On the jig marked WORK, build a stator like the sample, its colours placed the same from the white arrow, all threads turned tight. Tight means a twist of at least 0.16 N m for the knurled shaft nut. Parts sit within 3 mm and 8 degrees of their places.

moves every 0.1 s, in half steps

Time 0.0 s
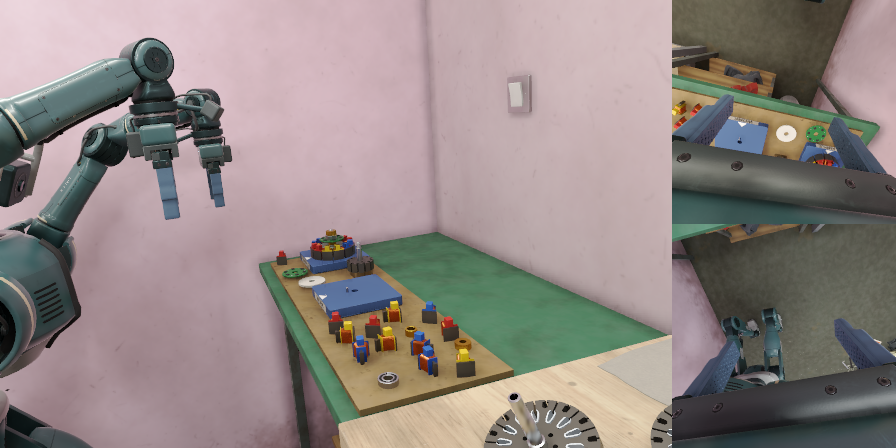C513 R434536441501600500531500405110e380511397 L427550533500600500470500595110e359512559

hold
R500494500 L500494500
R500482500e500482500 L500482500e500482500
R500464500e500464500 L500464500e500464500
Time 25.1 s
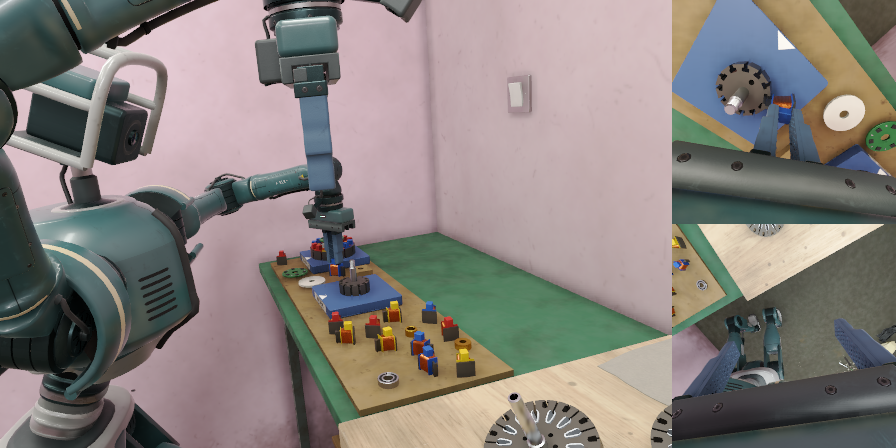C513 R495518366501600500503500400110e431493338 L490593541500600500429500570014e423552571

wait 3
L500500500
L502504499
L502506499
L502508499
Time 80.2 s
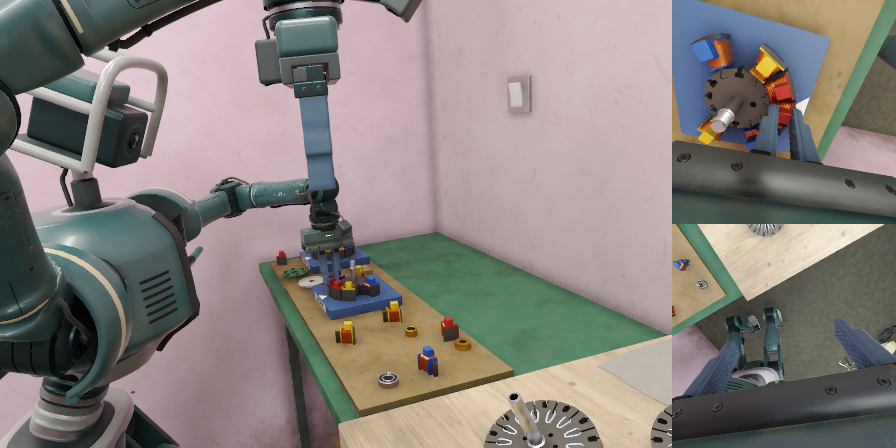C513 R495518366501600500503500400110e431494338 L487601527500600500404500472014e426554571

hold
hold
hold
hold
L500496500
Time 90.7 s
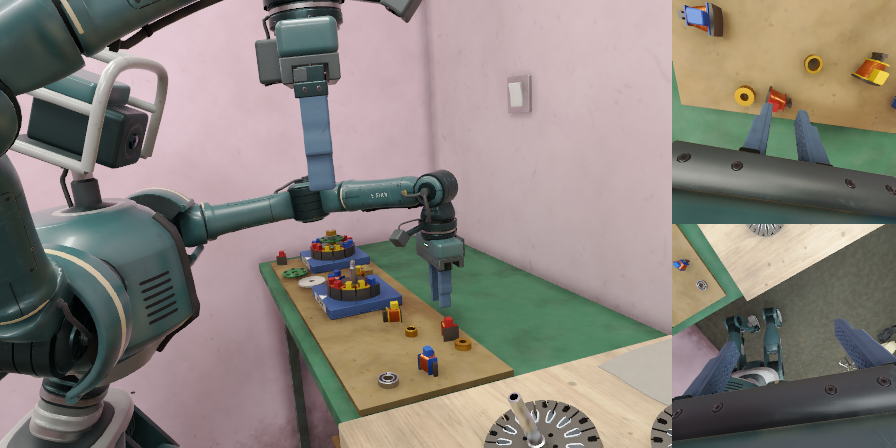C513 R495518366501600500503500400110e431494339 L539598475499600500479500598027e480551519

L515524486
L506512494
hold
hold
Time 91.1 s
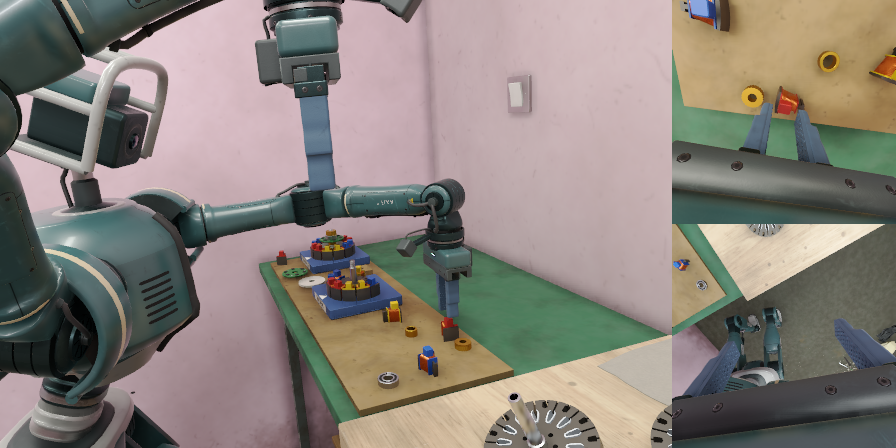C513 R495518366501600500503500400110e431494339 L542602472500600500480500598027e481552516

L499512503
L498524501
L500528500
L500522500
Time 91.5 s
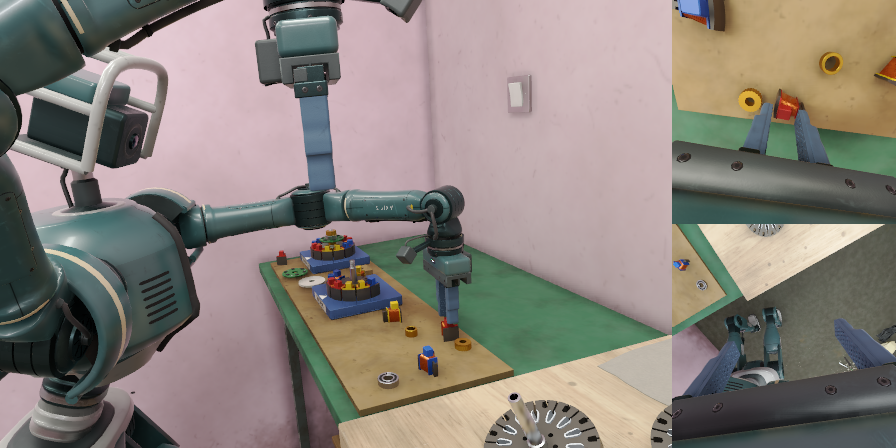C513 R495518366501600500503500400110e431494339 L542605472500600500480500598027e481554516

L500512500
hold
hold
L500500500502500499473
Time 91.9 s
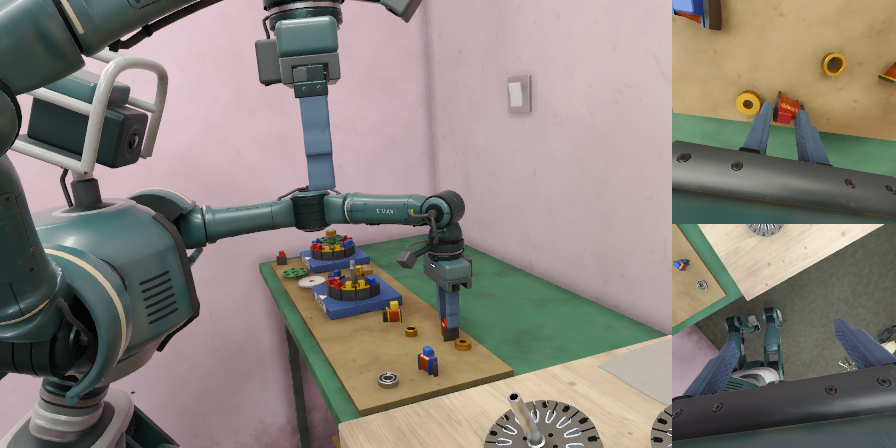C513 R495518366501600500503500400110e431494338 L542607472500600500480500598027e481555516

hold
hold
hold
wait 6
L500498500
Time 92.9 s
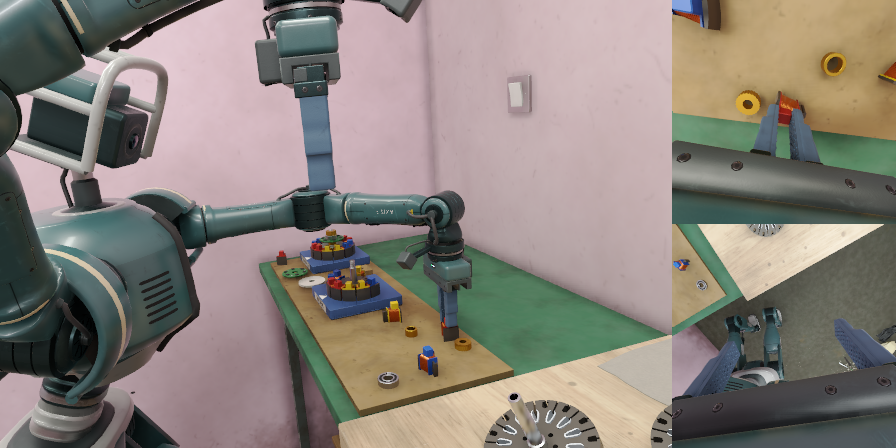C513 R495518366501600500503500400110e431494339 L542607472500600501480499598014e481555516

L500492500500498500500
L498484504500494500500
L494478513500484500500
L490476522500474500500
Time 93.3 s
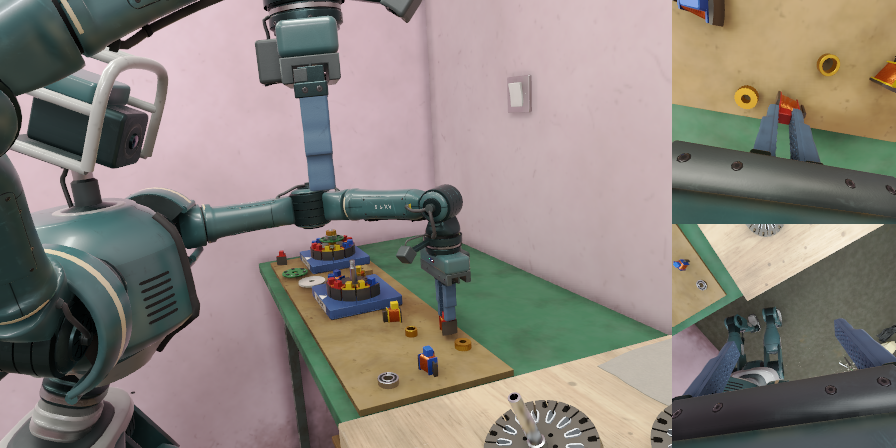C513 R495518366501600500503500400110e431494339 L541604474500600501475499597014e481554518

L485476530498468501500
L482476536498464501500
L480478540500464500500
L480480540500462500500
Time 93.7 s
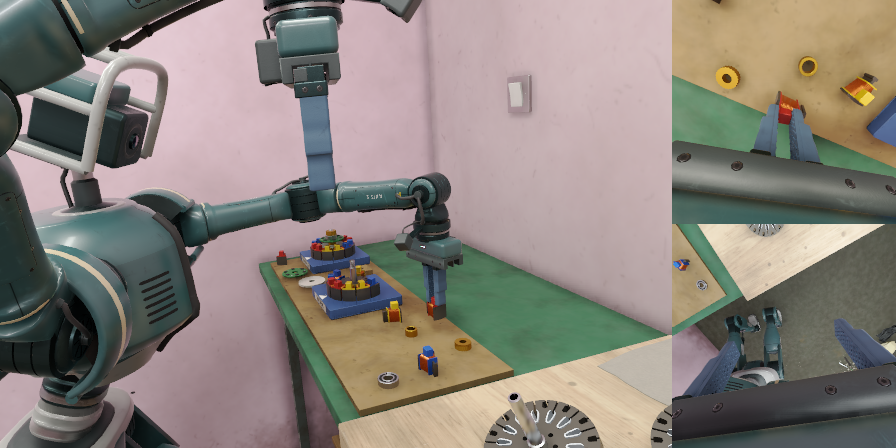C513 R495518366501600500503500400110e431494339 L537599482500600500449500586014e478552525

L480482540500462500500
L480482540500462500500
L478484541500464500500
L479484543501464502500
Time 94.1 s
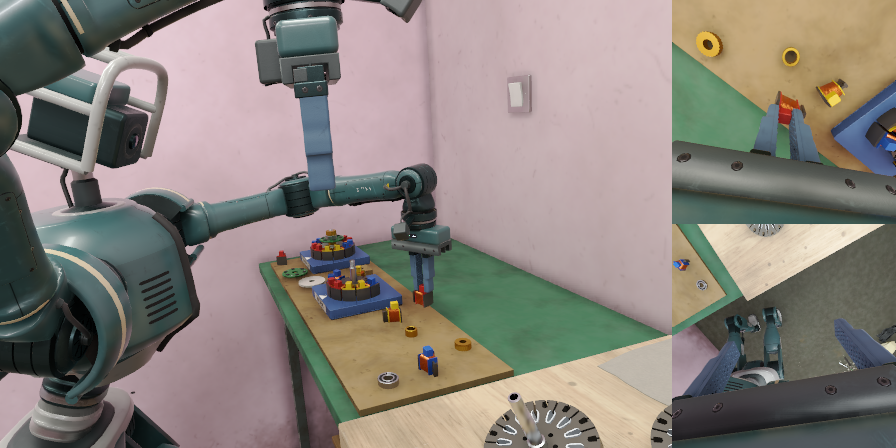C513 R495518366501600500503500400110e431494338 L533596491500600500427500569014e474551534

L479486543501462502500
L481486542500462500500
L479488543500464500500
L479488543500464500500
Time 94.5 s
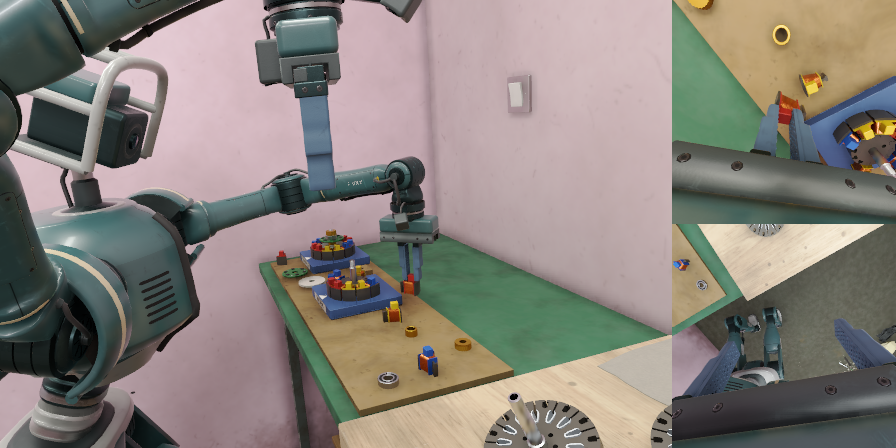C513 R495518366501600500503500400110e431494338 L530593499500600500413500549014e469550541

L479488543500462500500
L479488543500462500500
L479490543500462500500
L479490543500462500500
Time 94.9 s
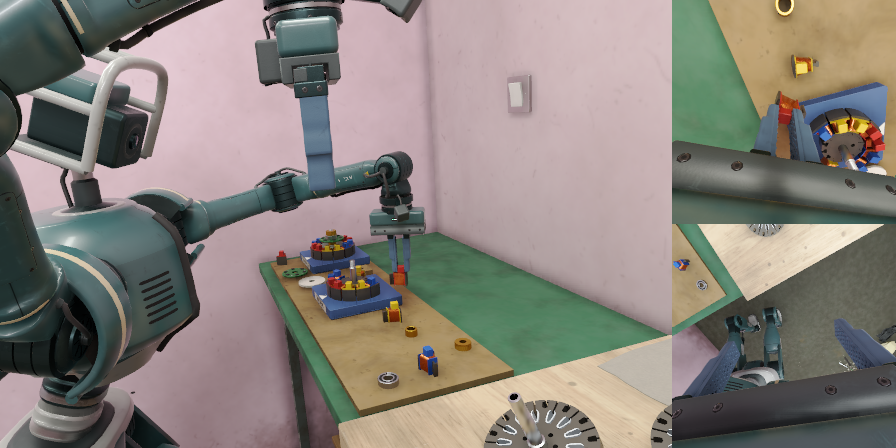C513 R495518366501600500503500400110e431494338 L525591508500600500403500524014e463549548

L479490543501462502500
L476490542501464502500
L477492544500464500500
L479492543500462500500
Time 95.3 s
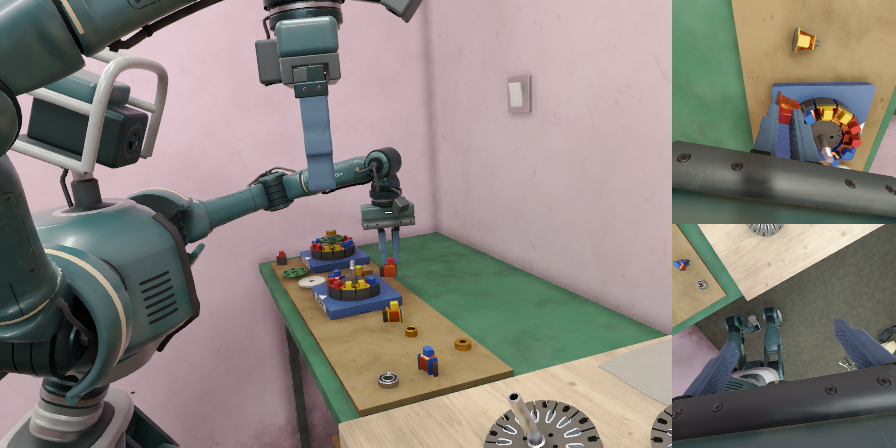C513 R495518366501600500503500400110e431494338 L521589517500600501400500497014e457549554

L480494545500462500500
L478494546500462500500
L477496544500464500500
L477496544500462500500
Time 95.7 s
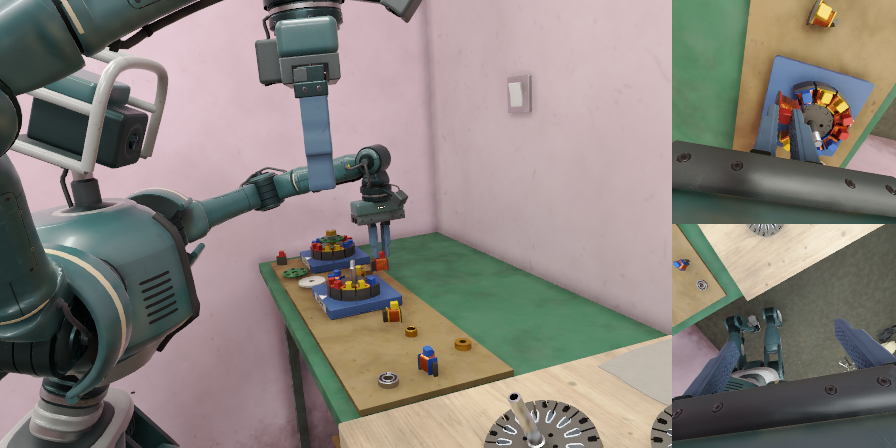C513 R495518366501600500503500400110e431494338 L516588526500600500405500469014e451550559

L479498543500462500500e466494521
L479500543500462500500
L477504544500464500500
L479508543500464500500
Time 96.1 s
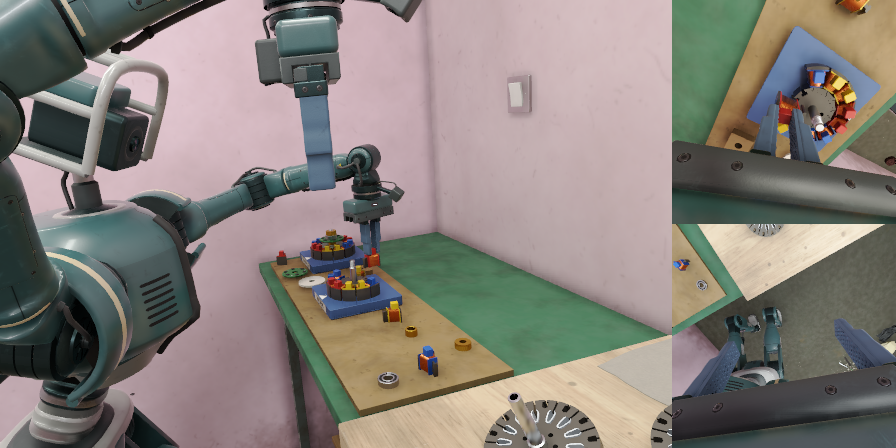C513 R495518366501600500503500400110e431494339 L511588536500600500419500442014e444549563

L484514535500468500500
L490518522500474500500
L493518511501484502500
L496516505500490500500
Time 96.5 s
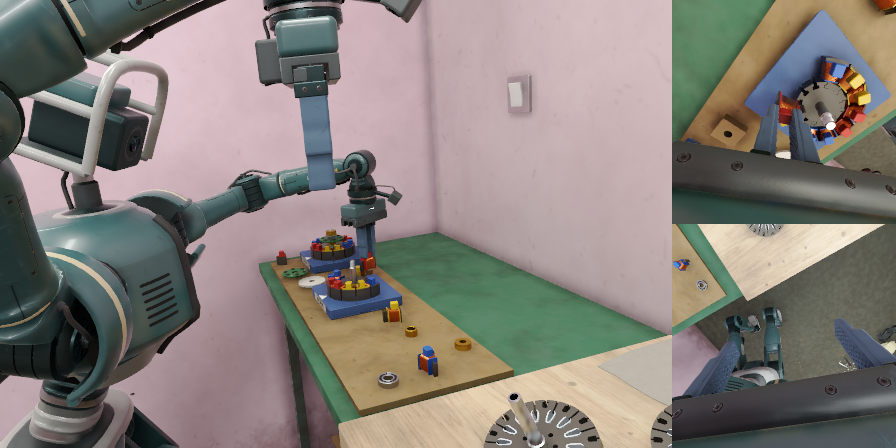C513 R495518366501600500503500400110e431494339 L509592541500600500429500429014e440551565

hold
L500502500
L502500499
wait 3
L500502500
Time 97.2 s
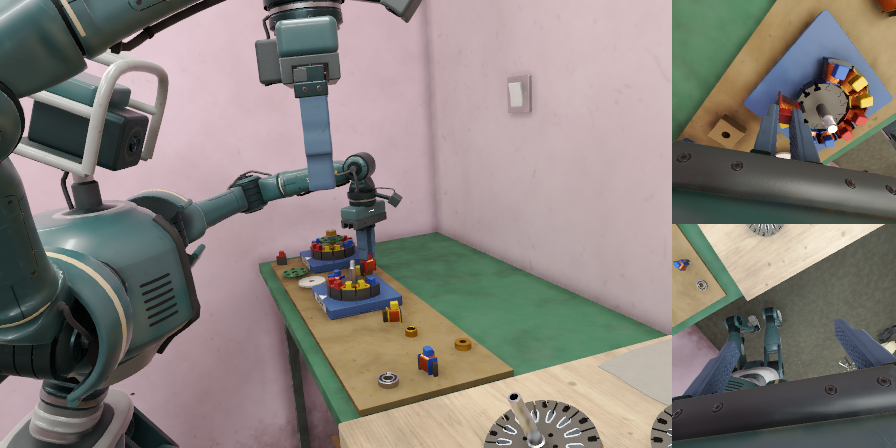C513 R495518366501600500503500400110e431494339 L509593541500600500430500428014e439551566

L500506500
L498510501
L498510501
L500510500
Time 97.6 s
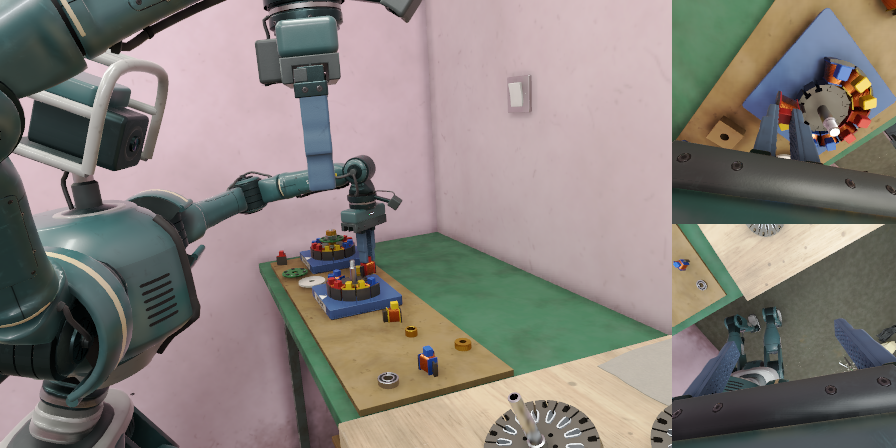C513 R495518366501600500503500400110e431494339 L509595541500600500430500428014e439552566

L500512500
L500512500
L500512500
L500510500
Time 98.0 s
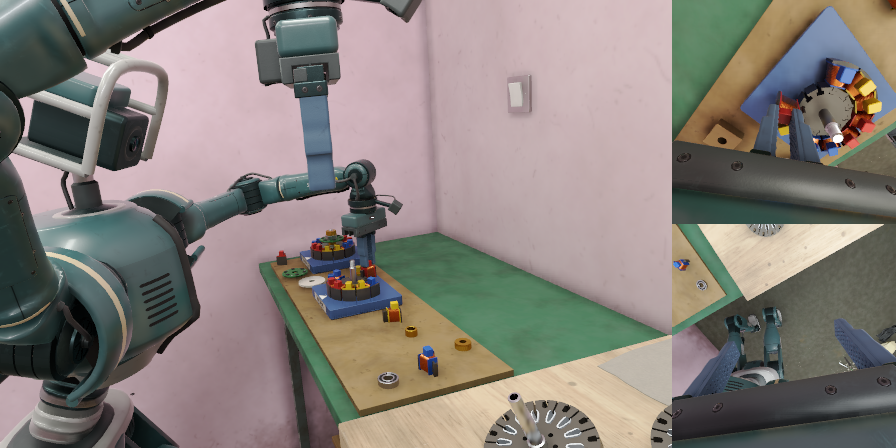C513 R495518366501600500503500400110e431494339 L509597541500600500430500428014e439553566

L500510500
L500512500
L500512500
L500512500
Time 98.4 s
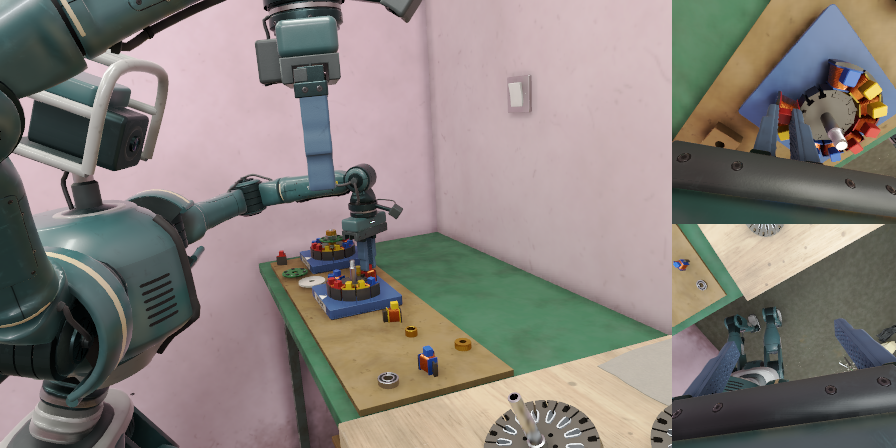C513 R495518366501600500503500400110e431494339 L509599541500600500430500428014e439553566

L500510500
L500508500
hold
hold
L500502500500500500513
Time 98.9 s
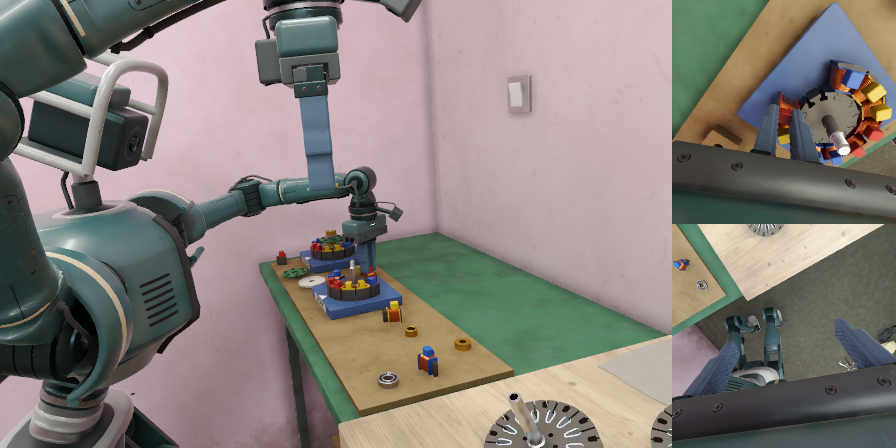C513 R495518366501600500503500400110e431494339 L509601541500600500430500428014e439554566

hold
hold
hold
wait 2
L500496500
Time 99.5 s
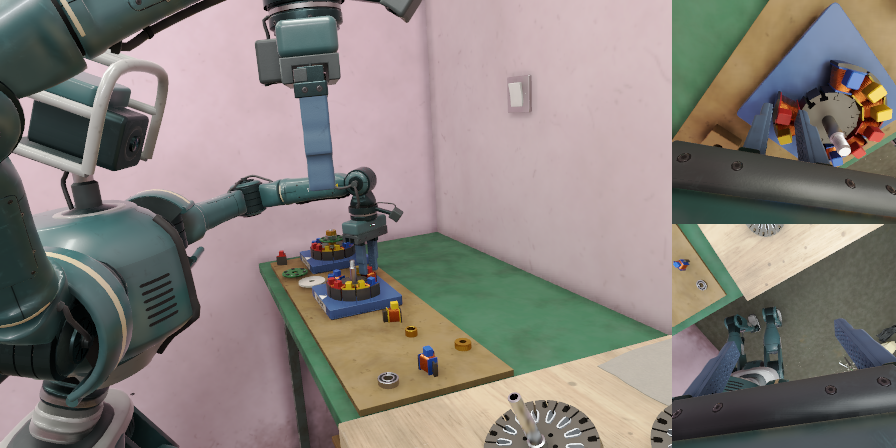C513 R495518366501600500503500400110e431494339 L509601541500600500430500428027e439554566

L500486500500498500500
L501472497500496500500
L505454481500488500500
L509442460500480500500
